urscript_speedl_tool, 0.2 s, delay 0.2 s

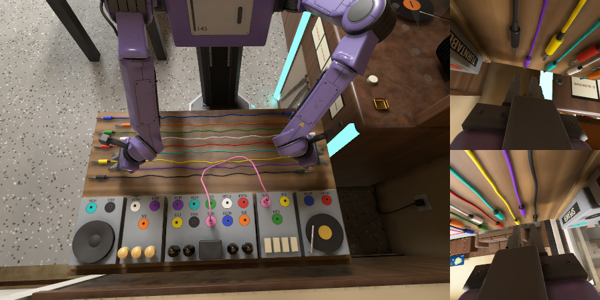R -346 738 245, -69 72 -2, 2 0 -100, 22. L 335 741 269, 70 71 3, -5 1 100, 22. Base. Camera 802, 1 93 37, 100 -2 0

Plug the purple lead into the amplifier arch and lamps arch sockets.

speedl(in_tool([0.000, 0.000, 0.000, 0.00, 0.00, 0.00]), a=5) # right
rq_move(196) # right
speedl(in_tool([0.002, 0.000, 0.000, 0.00, 0.00, 0.00]), a=5) # left
rq_move(195) # left
set_base([0.000, 0.000, 0.00])
